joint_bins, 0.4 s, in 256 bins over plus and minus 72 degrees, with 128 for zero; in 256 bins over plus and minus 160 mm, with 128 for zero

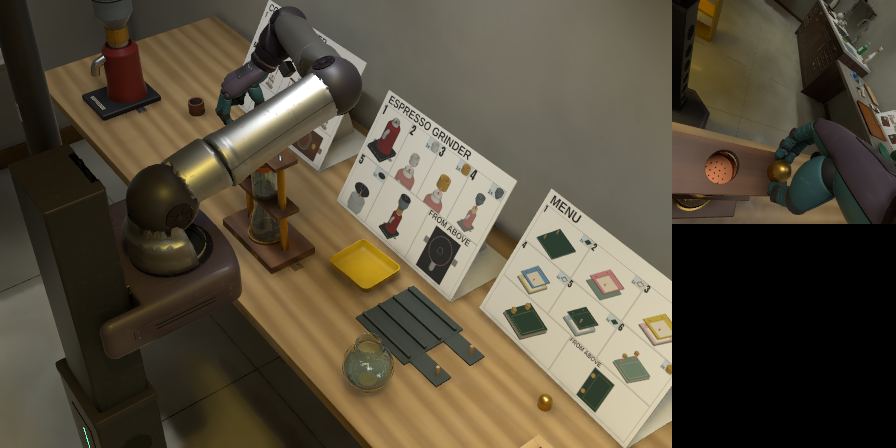R joints -1 76 74 72 -35 80 -97, 416 359 290, 2 1 -100, -93 36 -1, 30, tips 15 24 124, 24 69 125, 7 69 126, -10 41 66, -21 39 60. Torso joints 824. Base. Camera -359 -1050 1377, 44 61 -65, 81 -59 0

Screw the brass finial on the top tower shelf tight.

112 130 127 114 114 158 83 79 128 128 128 128 128 128 128 128 128 128 128 128 128 128 128 128 128 128 128
